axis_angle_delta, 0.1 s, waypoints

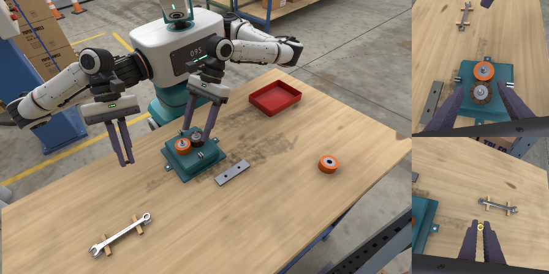R 357 -398 1019, 47 -24 -85, -5 -97 25, 12. L 360 -175 974, 11 -54 -83, -98 -20 0, 72. Camera 805 -408 1488, -58 35 -74, 60 79 -10

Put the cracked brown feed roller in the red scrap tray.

right position: 0.1 0.0 0.1; rotation: -0.33 0.81 0.49 0.2; gripper: 0.0
left position: 0.1 0.0 -2.5; rotation: -0.70 0.70 -0.16 0.1
